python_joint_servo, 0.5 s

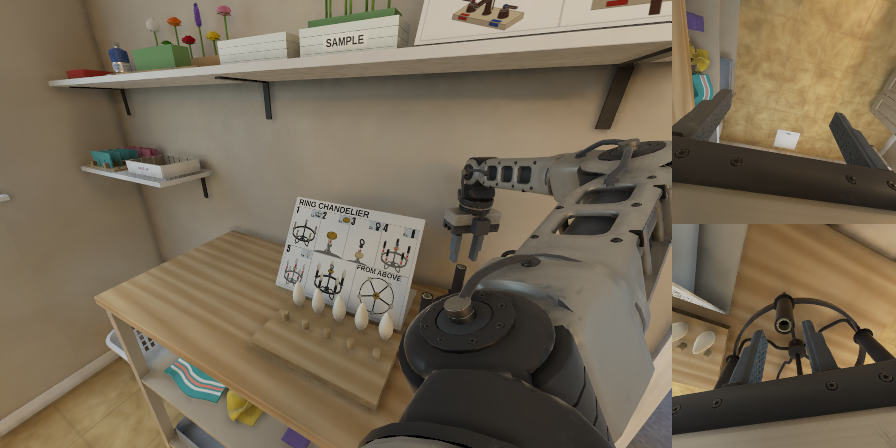R joints 60 122 -83 68 -68 79 0, 73 -730 1048, 0 0 -100, -82 -57 0, 40. L joints 149 14 -119 76 -34 98 -130, 398 67 1327, 0 0 -100, 0 100 0, 110. Torso joints 478. Base. Head -62 24. Camera 83 -81 1386, 43 -81 -41, -88 -47 0
right.servo_j([1.049, 2.133, -1.453, 1.183, -1.190, 1.375, -0.008])
right.gripper.move(0.040)
left.servo_j([2.604, 0.243, -2.079, 1.318, -0.587, 1.713, -2.263])
left.gripper.move(0.110)
torso.move(0.478)
base.move(0.000, 0.000, 0.000)
head.move(-1.083, 0.418)

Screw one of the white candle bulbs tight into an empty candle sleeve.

right.servo_j([1.046, 2.076, -1.337, 1.328, -1.269, 1.413, -0.233])
right.gripper.move(0.043)
left.servo_j([2.602, 0.244, -2.079, 1.321, -0.588, 1.709, -2.263])
torso.move(0.479)
